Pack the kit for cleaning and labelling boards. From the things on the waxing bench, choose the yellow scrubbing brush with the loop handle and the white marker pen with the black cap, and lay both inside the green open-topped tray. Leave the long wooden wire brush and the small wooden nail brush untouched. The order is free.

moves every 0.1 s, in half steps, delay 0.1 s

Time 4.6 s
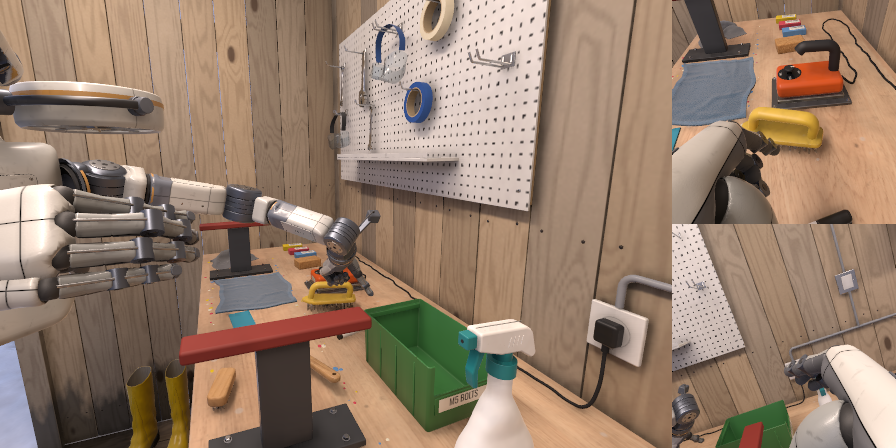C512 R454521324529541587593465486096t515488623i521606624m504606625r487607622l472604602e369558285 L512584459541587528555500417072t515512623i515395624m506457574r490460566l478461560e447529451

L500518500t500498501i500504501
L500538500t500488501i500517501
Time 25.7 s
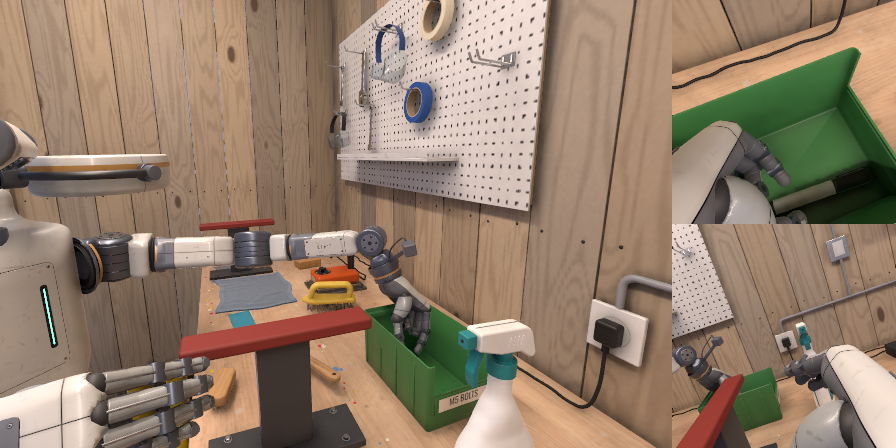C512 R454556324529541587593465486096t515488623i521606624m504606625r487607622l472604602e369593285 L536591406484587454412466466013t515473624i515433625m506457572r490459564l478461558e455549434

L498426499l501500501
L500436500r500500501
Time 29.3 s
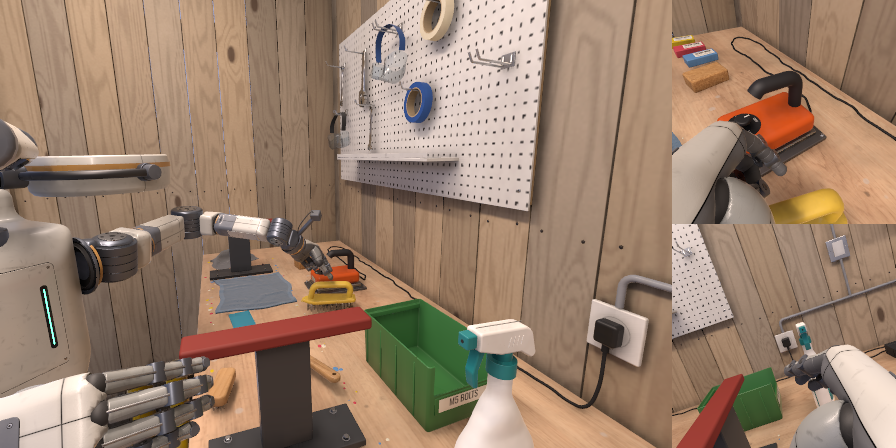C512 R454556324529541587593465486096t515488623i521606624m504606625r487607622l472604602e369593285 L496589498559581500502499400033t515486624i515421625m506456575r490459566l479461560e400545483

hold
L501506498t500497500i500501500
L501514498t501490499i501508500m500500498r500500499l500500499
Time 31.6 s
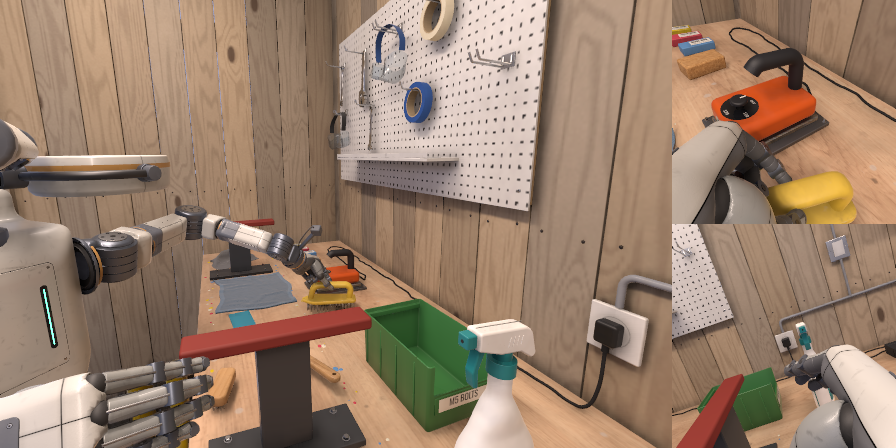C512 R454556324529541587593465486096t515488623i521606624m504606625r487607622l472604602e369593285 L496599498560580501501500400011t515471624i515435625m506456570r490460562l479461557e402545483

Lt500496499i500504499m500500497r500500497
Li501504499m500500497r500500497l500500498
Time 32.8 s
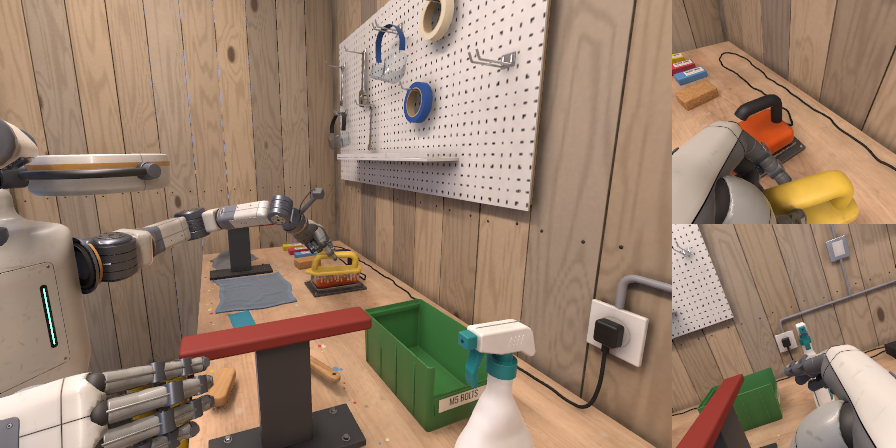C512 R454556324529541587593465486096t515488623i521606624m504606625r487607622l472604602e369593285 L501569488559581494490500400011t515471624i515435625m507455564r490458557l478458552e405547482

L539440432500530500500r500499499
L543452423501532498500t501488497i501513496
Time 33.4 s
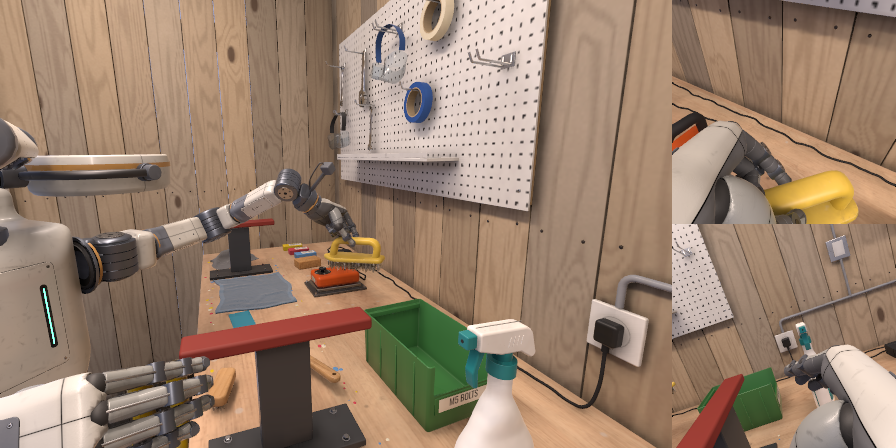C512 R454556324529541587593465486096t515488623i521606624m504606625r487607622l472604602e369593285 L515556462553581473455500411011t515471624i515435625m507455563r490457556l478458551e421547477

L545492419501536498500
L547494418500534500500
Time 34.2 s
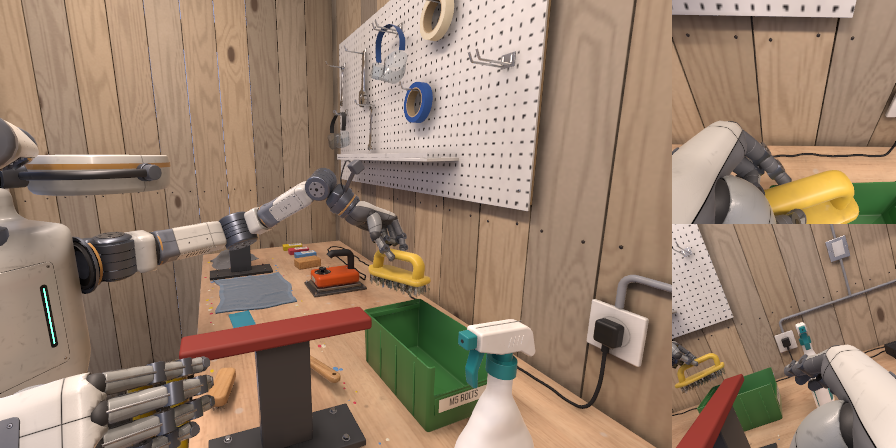C512 R454556324529541587593465486096t515488623i521606624m504606625r487607622l472604602e369593285 L536556424532581451416500446011t515471624i515435625m507455563r490457556l478458551e442548459

L547514418498526499500
L540522430500520497500
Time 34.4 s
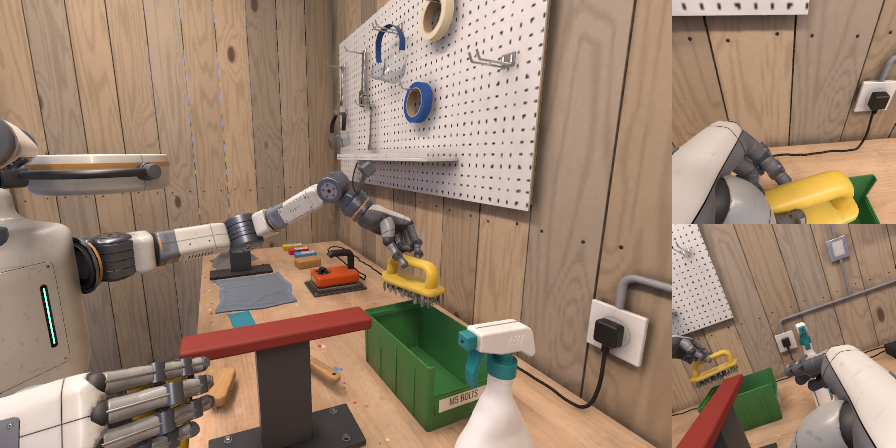C512 R454556324529541587593465486096t515488623i521606624m504606625r487607622l472604602e369593285 L541557415527580447411500455011t515471624i515435625m507455563r490457556l478458551e447548452

L531528451501514498500
L519530470500510500500
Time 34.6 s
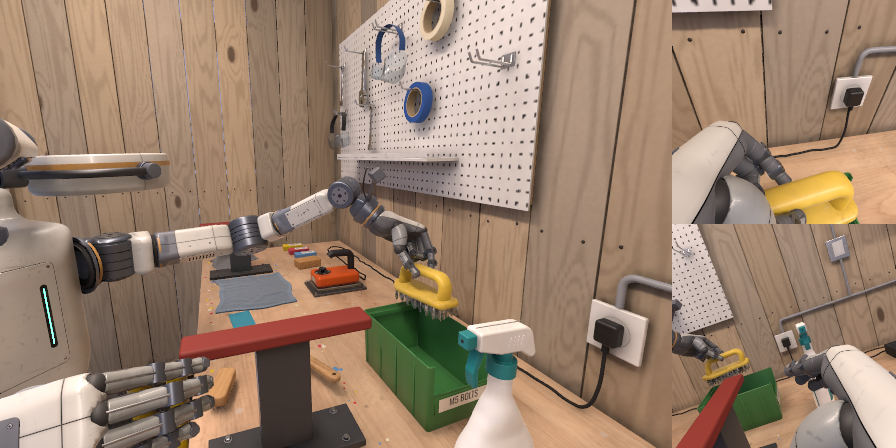C512 R454556324529541587593465486096t515488623i521606624m504606625r487607622l472604602e369593285 L544560409524581446408500460011t515471624i515435625m507455563r490457556l478458551e450548448

L509522484500506500500
hold
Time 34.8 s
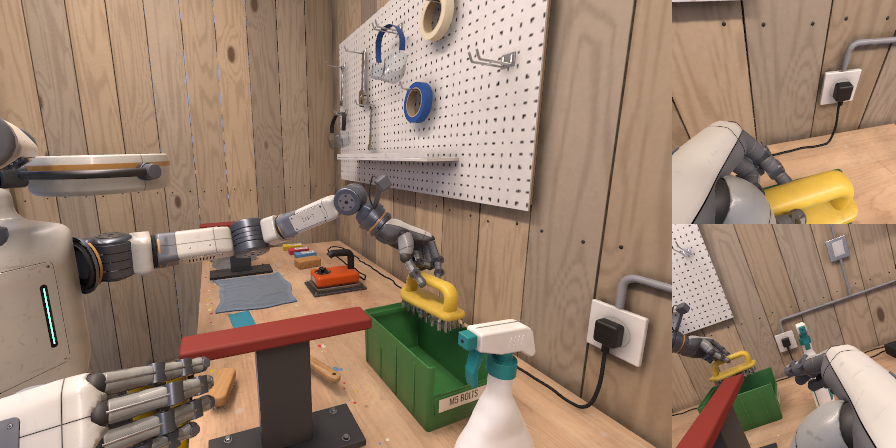C512 R454556324529541587593465486096t515488623i521606624m504606625r487607622l472604602e369593285 L545563407522581445407500463011t515471624i515435625m507455563r490457556l478458551e451549446

L500502500
hold
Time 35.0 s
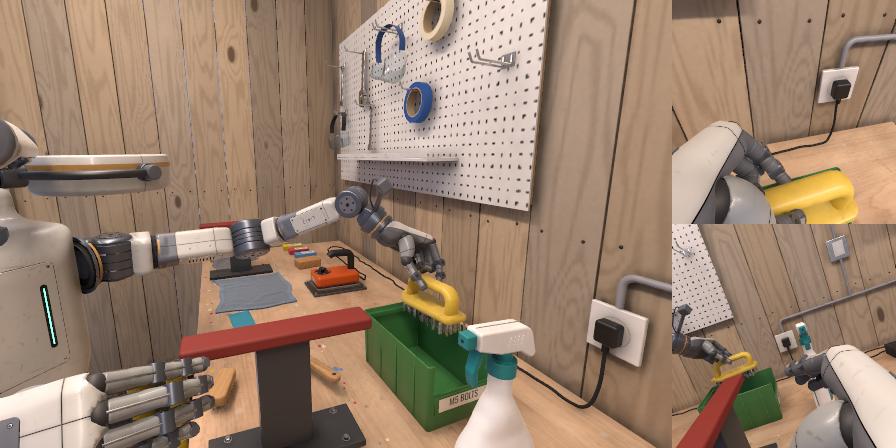C512 R454556324529541587593465486096t515488623i521606624m504606625r487607622l472604602e369593285 L545563407522581445407500463011t515471624i515435625m507455563r490457556l478458551e451549446

hold
L502516501
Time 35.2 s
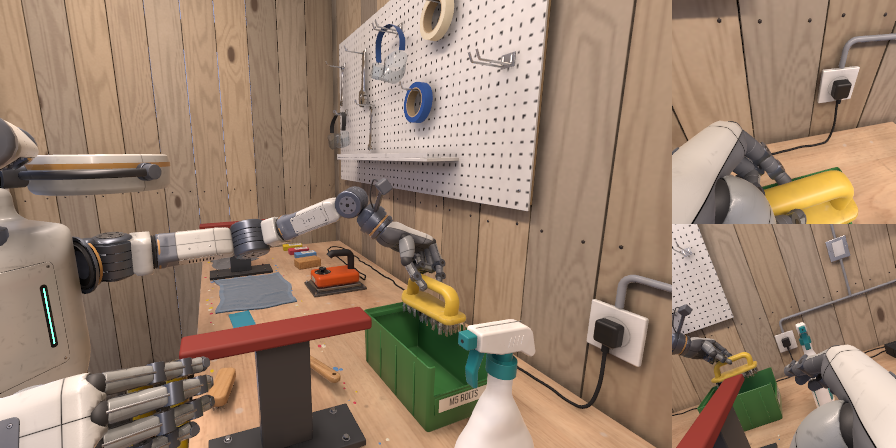C512 R454556324529541587593465486096t515488623i521606624m504606625r487607622l472604602e369593285 L545564407522581445407500463011t515471624i515435625m507455563r490457556l478458551e451549446

L503538500
L506560499
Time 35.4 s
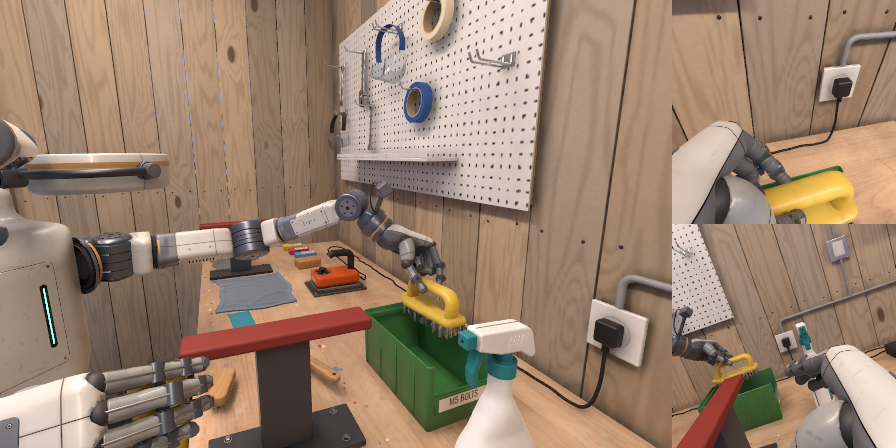C512 R454556324529541587593465486096t515488623i521606624m504606625r487607622l472604602e369593285 L546568407522581445407500463011t515471624i515435625m507455563r490457556l478458551e450551447

L506576499498502499500
L504584501
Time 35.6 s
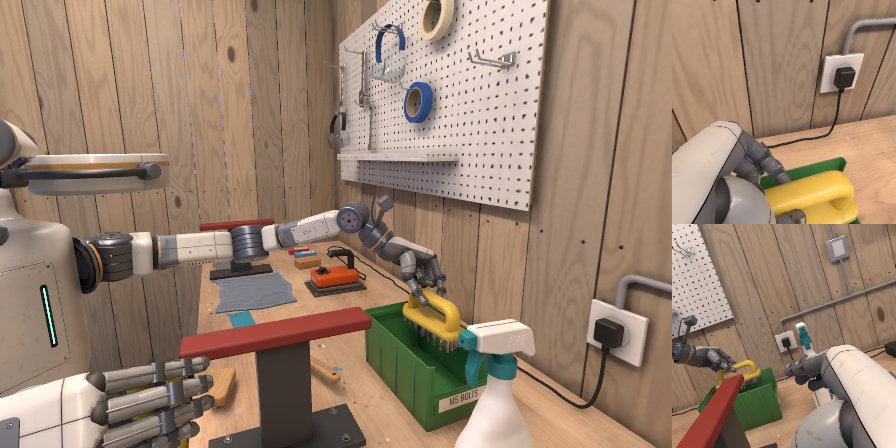C512 R454556324529541587593465486096t515488623i521606624m504606625r487607622l472604602e369593285 L546576406522580445407500464011t515471624i515435625m507455563r490457556l478458551e450554448

L502584501
L500572500
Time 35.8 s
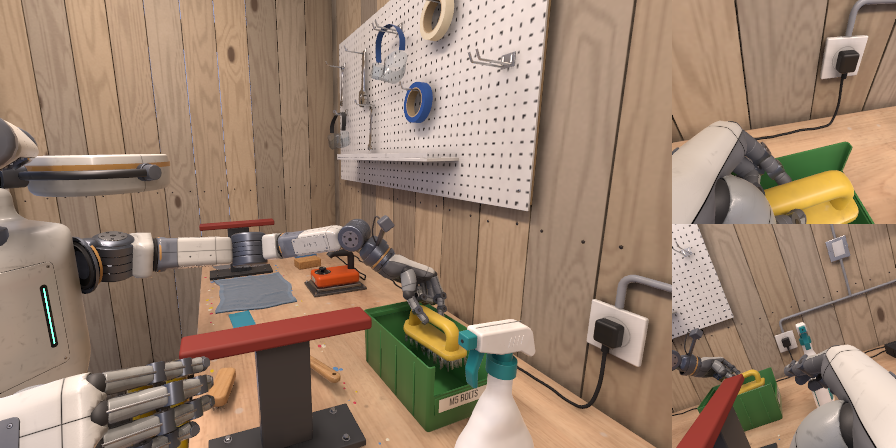C512 R454556324529541587593465486096t515488623i521606624m504606625r487607622l472604602e369593285 L546585407522580444407500464011t515471624i515435625m507455563r490457556l478458551e449558448

L500558500
L502542501
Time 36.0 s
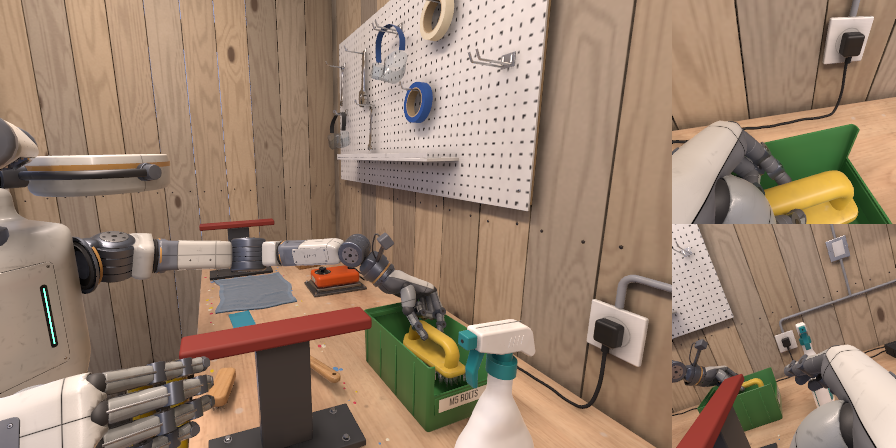C512 R454556324529541587593465486096t515488623i521606624m504606625r487607622l472604602e369593285 L546592407522580444407500464011t515471624i515435625m507455563r490457556l478458551e449560449

L500532500
L500522500
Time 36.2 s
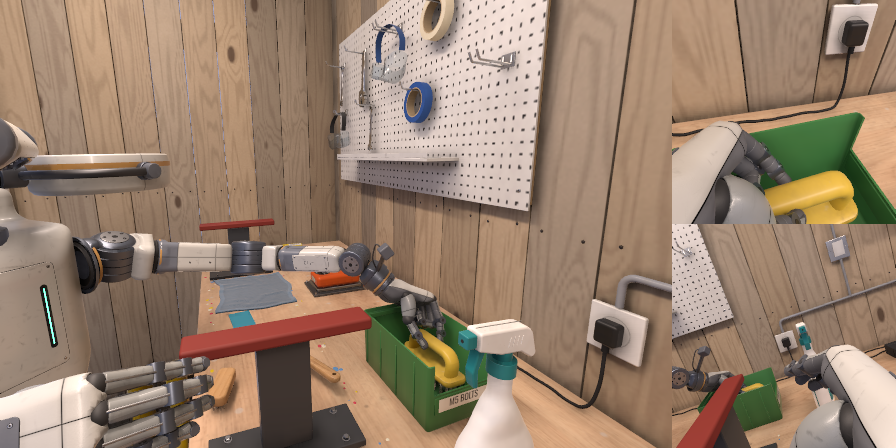C512 R454556324529541587593465486096t515488623i521606624m504606625r487607622l472604602e369593285 L546596407522580444407500464011t515471624i515435625m507455563r490457556l478458551e448561448

L499512502
L499506502
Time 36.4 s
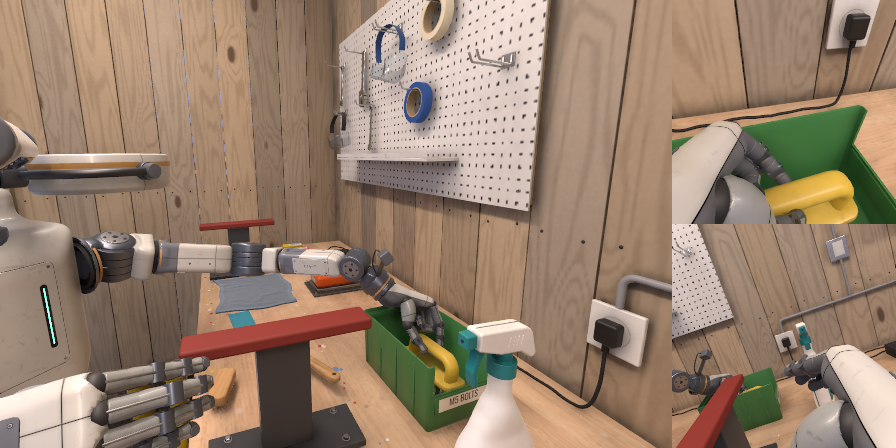C512 R454556324529541587593465486096t515488623i521606624m504606625r487607622l472604602e369593285 L546598407522580444407500464011t515471624i515435625m507455563r490457556l478458551e448562448

hold
hold
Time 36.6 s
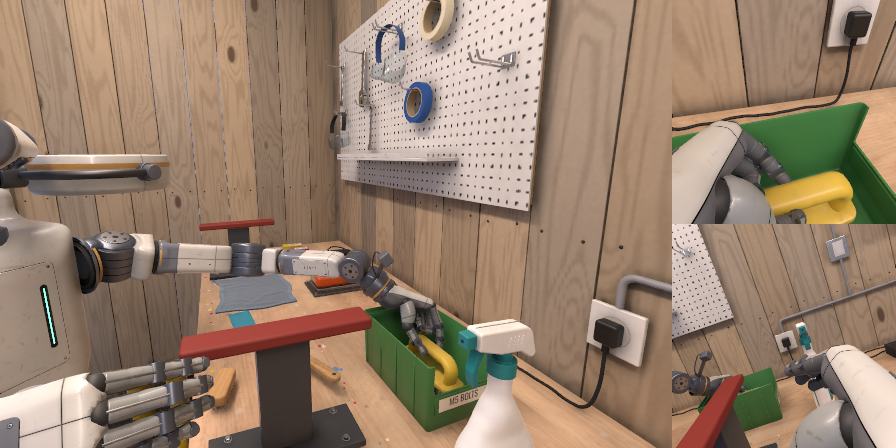C512 R454556324529541587593465486096t515488623i521606624m504606625r487607622l472604602e369593285 L546598407522580444407500464011t515471624i515435625m507455563r490457556l478458551e448562448

Lt501490498i502509498
Lt500497499i500503499
Lt500501500i500499500
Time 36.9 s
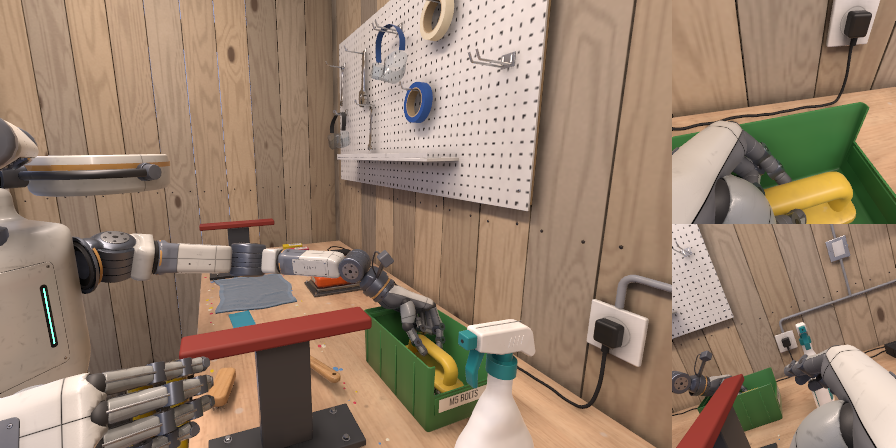C512 R454556324529541587593465486096t515488623i521606624m504606625r487607622l472604602e369593285 L546598407522580444407500464012t515471624i515435625m507455563r490457556l478458551e448562448

Lt500503500i500497500
Lt500505500i500495500
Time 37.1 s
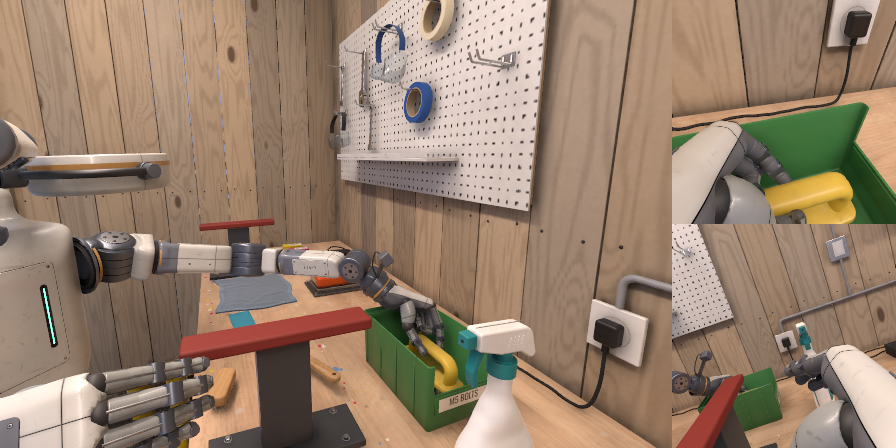C512 R454556324529541587593465486096t515488623i521606624m504606625r487607622l472604602e369593285 L546598407522580444407500464014t515473624i515434625m507455563r490457556l478458551e448562448

Lt500508500i500492500m500501505r500502503l501502502
Lt500506500i500494500m500502507l500501503
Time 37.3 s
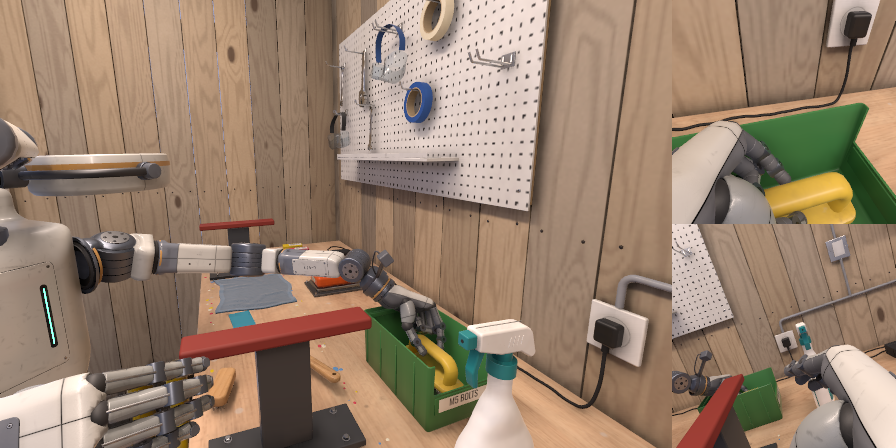C512 R454556324529541587593465486096t515488623i521606624m504606625r487607622l472604602e369593285 L546598407522580444407500464018t515475624i515431625m507455563r490457556l478458551e448562448

Lm500502508r500502507l501502506
L500498500m500500506r500500505
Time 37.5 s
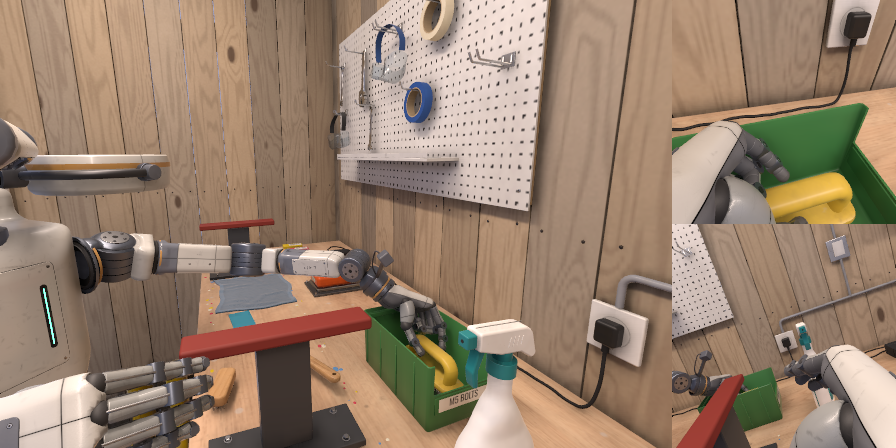C512 R454556324529541587593465486096t515488623i521606624m504606625r487607622l472604602e369593285 L546598407522580444407500464023t515480624i515426625m507457569r490459559l478459553e448562448

L500488500r500501503l500500503
L500474500m500499503r500500502l500500502
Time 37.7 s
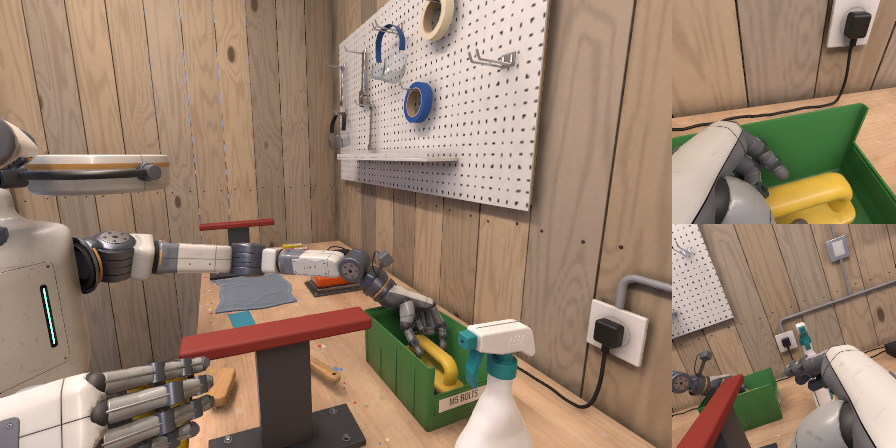C512 R454556324529541587593465486096t515488623i521606624m504606625r487607622l472604602e369593285 L546597407522580444407500464024t515480624i515426625m507457572r490459563l479460557e448562448

L500456500r500500502l500500502
L500440500r500500502
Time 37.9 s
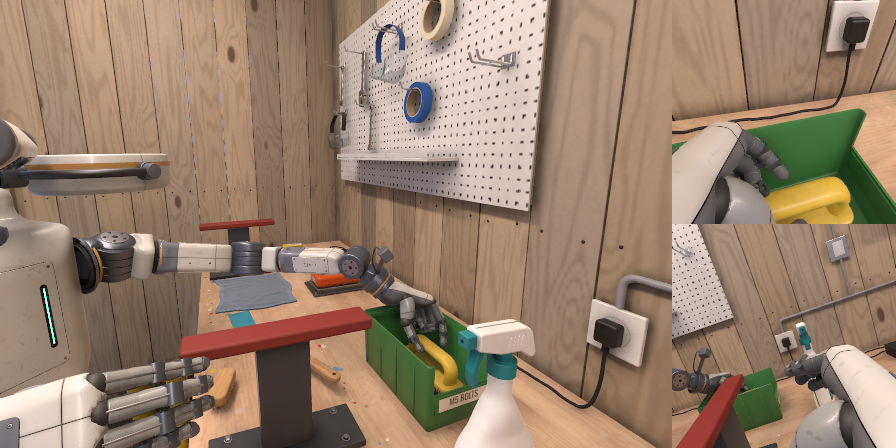C512 R454556324529541587593465486096t515488623i521606624m504606625r487607622l472604602e369593285 L546594407522580444407500464024t515480624i515426625m507456574r490459563l478460558e449560449

L500424500r500500502
L498410499l500501501
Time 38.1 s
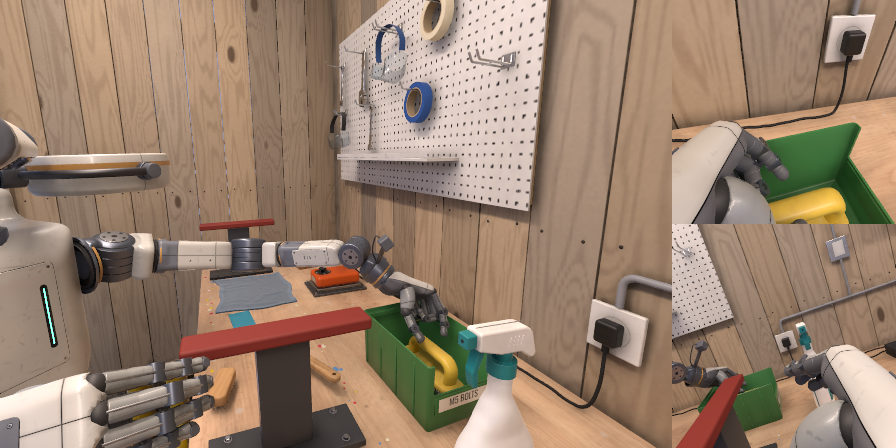C512 R454556324529541587593465486096t515488623i521606624m504606625r487607622l472604602e369593285 L546586407522580444407501464024t515480624i515426625m507456574r490459565l479460559e449557448

L498402499
L494406501
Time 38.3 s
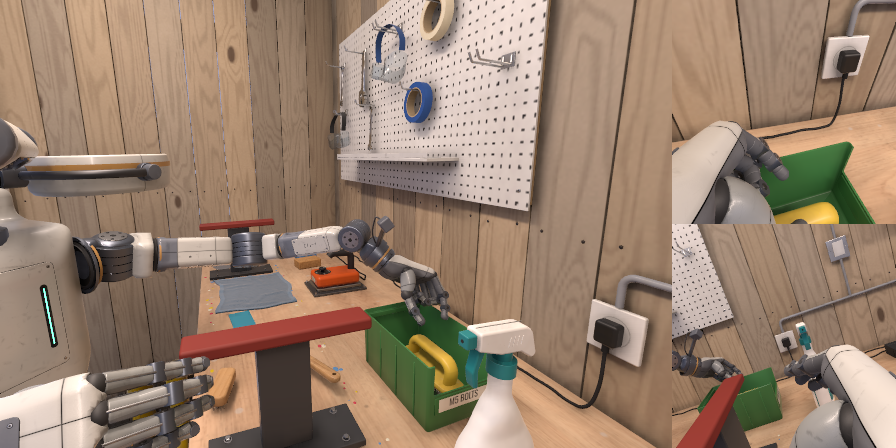C512 R454556324529541587593465486096t515488623i521606624m504606625r487607622l472604602e369593285 L546576407522580444407501464024t515480624i515426625m507456574r490459566l479461560e450553447

L471420506
L440440511
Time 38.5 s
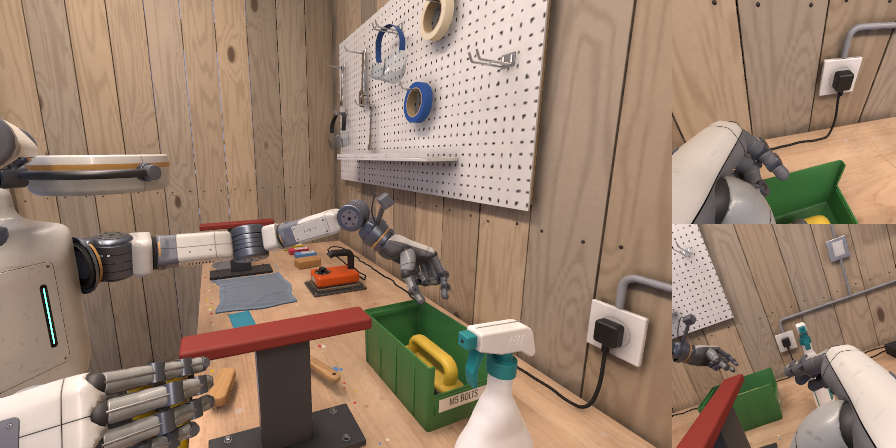C512 R454556324529541587593465486096t515488623i521606624m504606625r487607622l472604602e369593285 L545565407522580445407501464024t515480624i515426625m507456574r490459566l478461560e450550448

L418462518
L410480519
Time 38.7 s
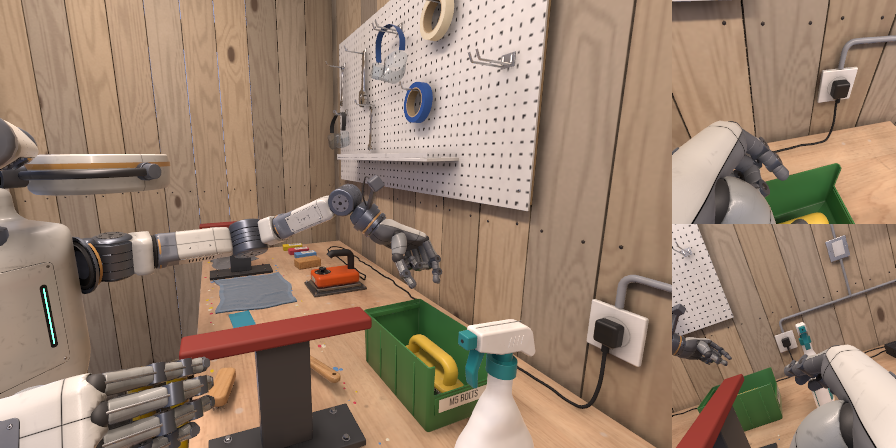C512 R454556324529541587593465486096t515488623i521606624m504606625r487607622l472604602e369593285 L538559409523580445407501463024t515480624i515426625m507456574r490459566l478461560e445549455

L417492517
L429498513
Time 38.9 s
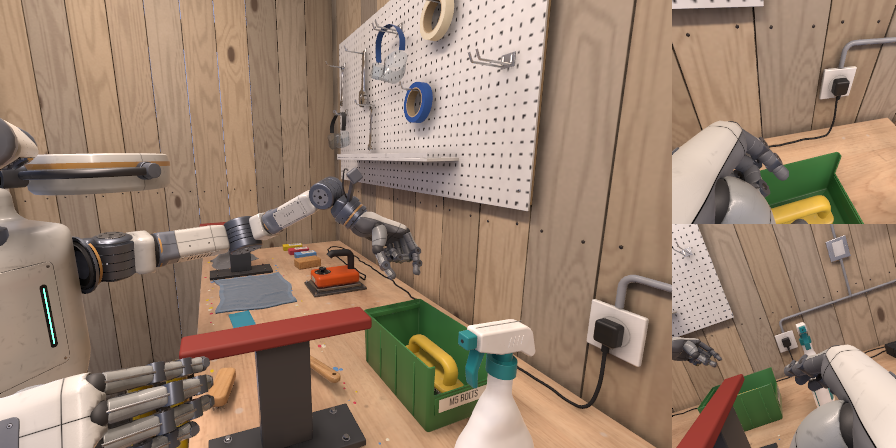C512 R454556324529541587593465486096t515488623i521606624m504606625r487607622l472604602e369593285 L528558411523580445407501463024t515480624i515426625m507456574r490459566l478461560e439549463

L446502510
L460502508
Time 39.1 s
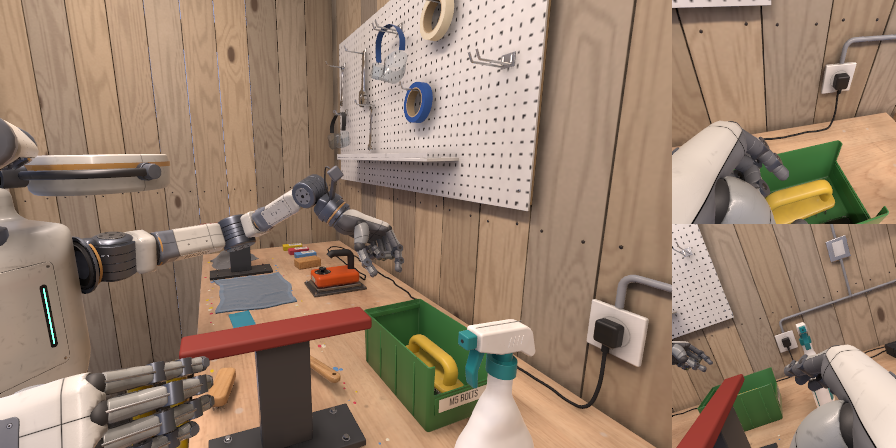C512 R454556324529541587593465486096t515488623i521606624m504606625r487607622l472604602e369593285 L521558412523580445407501463024t515480624i515426625m507456574r490459566l478461560e435549467

L480502503
hold
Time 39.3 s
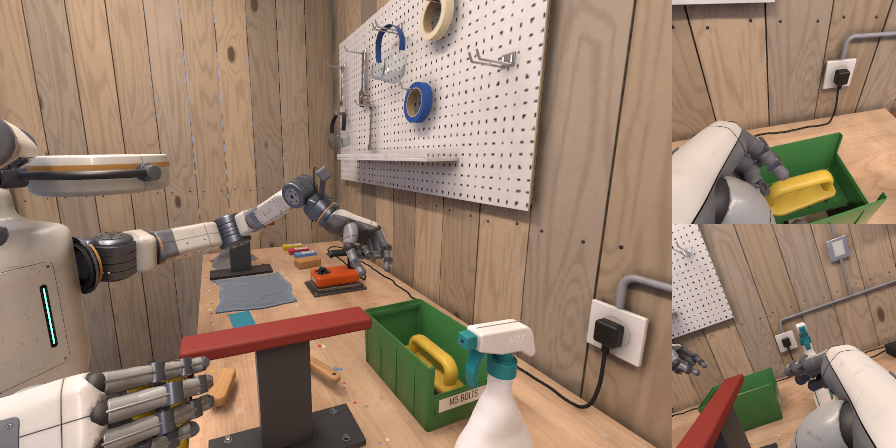C512 R454556324529541587593465486096t515488623i521606624m504606625r487607622l472604602e369593285 L517558413523580444407501463024t515480624i515426625m507456574r490459566l478461560e433549469

L500500500
hold
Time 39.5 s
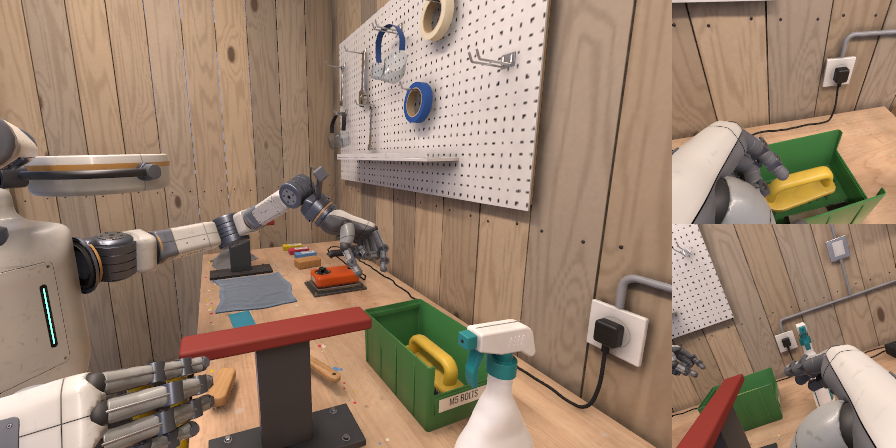C512 R454556324529541587593465486096t515488623i521606624m504606625r487607622l472604602e369593285 L517558413522580444407501463024t515480624i515426625m507456574r490459566l478461560e433549469

hold
hold
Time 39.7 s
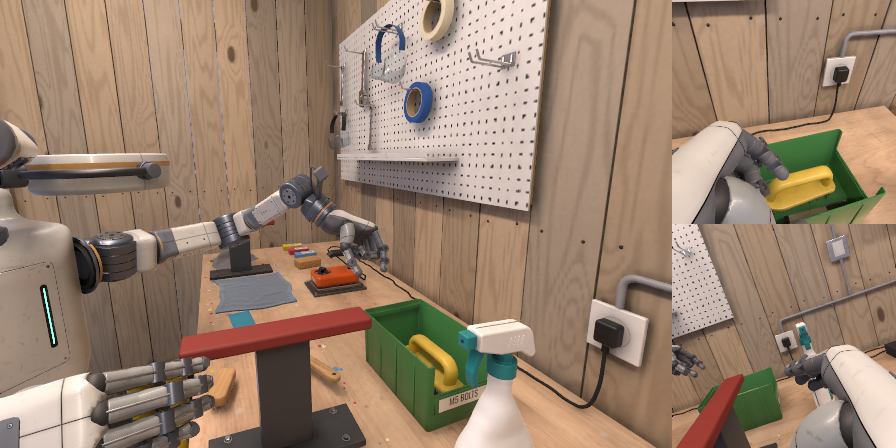C512 R454556324529541587593465486096t515488623i521606624m504606625r487607622l472604602e369593285 L517558413522580444407500464024t515480624i515426625m507456574r490459566l478461560e433549469

hold
hold
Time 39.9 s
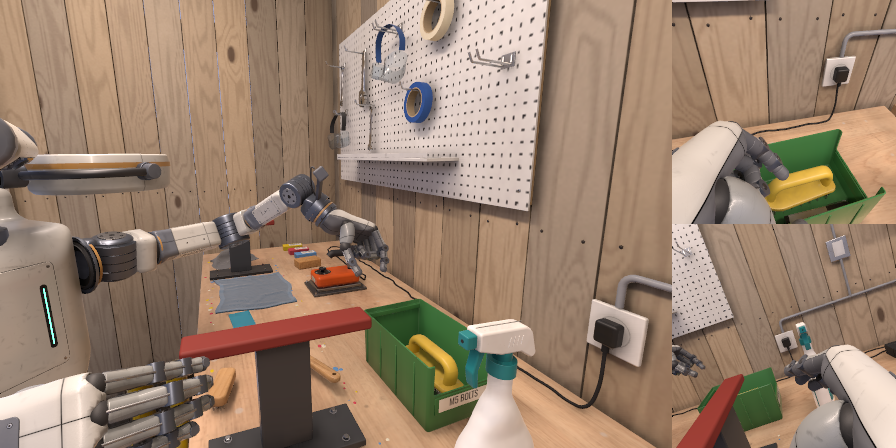C512 R454556324529541587593465486096t515488623i521606624m504606625r487607622l472604602e369593285 L517558413522580444407500464024t515480624i515426625m507456574r490459566l478461560e433549469

hold
hold
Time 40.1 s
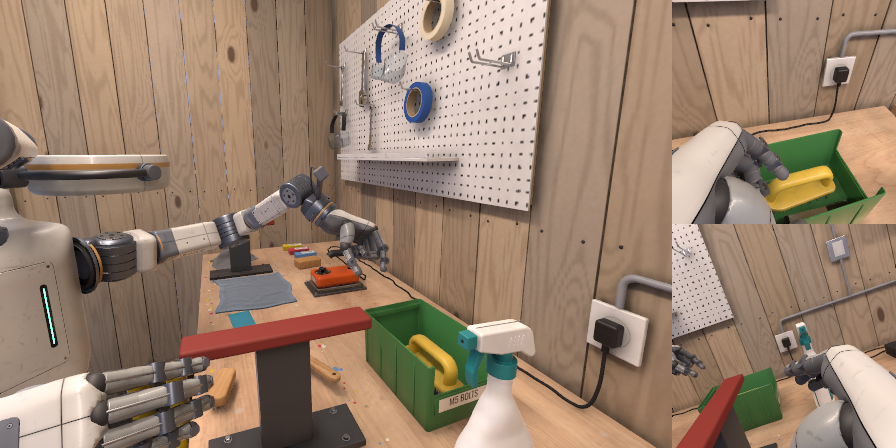C512 R454556324529541587593465486096t515488623i521606624m504606625r487607622l472604602e369593285 L517558413522580444407500464024t515480624i515426625m507456574r490459566l478461560e433549469

hold
hold
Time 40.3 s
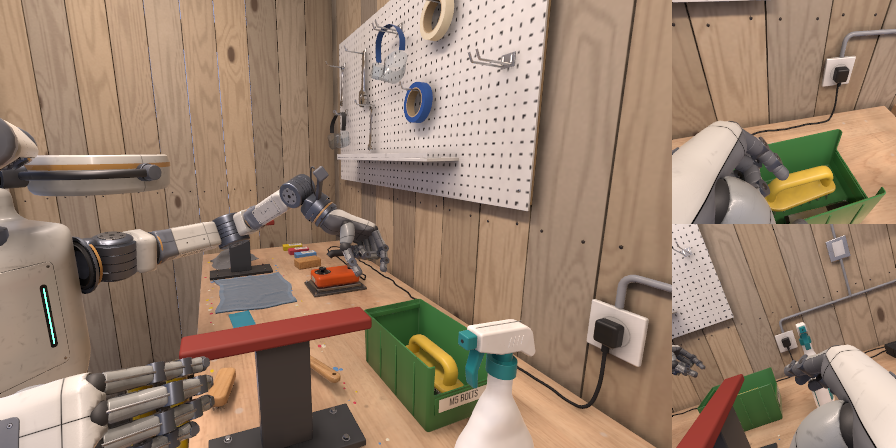C512 R454556324529541587593465486096t515488623i521606624m504606625r487607622l472604602e369593285 L517558413522580444407500464024t515480624i515426625m507456574r490459566l478461560e433549469

done
